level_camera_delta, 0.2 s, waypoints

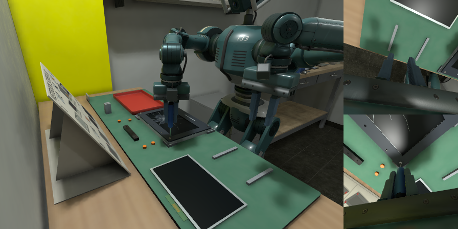R 2 286 599, 0 100 -1, 100 0 8, 17. L 230 211 455, 0 100 0, -65 0 76, 30. Base. Camera 392, 1 41 91, 100 -2 0

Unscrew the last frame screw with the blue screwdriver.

R500507500500446500483 L499500499500500500500 B500500500
